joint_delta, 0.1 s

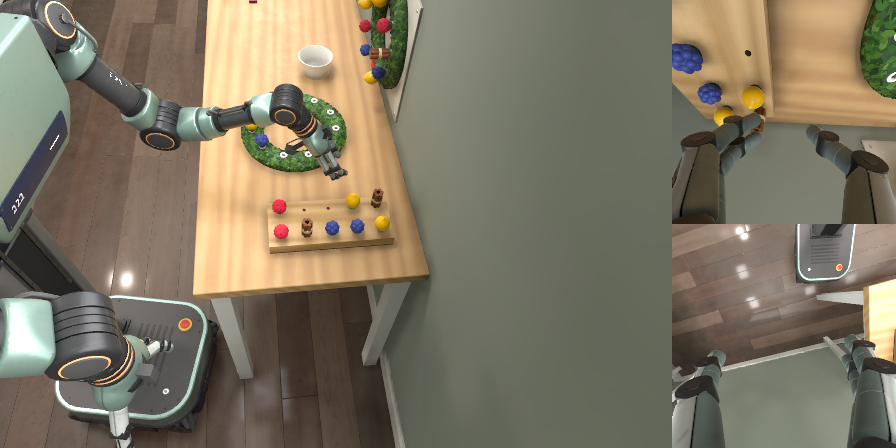R joints -14 144 126 -50 49 118, 397 -332 342, 0 0 -100, 0 100 0, 126, tips 0 -75 146, 12 74 147, -12 74 147. L joints 21 12 93 6 -82 -79, 638 326 150, 54 9 -84, -19 98 -1, 49, tips 0 33 145, 12 -33 147, -12 -33 147. Torso joints 798. Base. Camera 644 -484 1048, 0 57 -82, 99 9 6

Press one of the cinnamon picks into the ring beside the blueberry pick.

R501499500500501500500 L556463402488552439501t500501500i500500500m500499500 B500500500
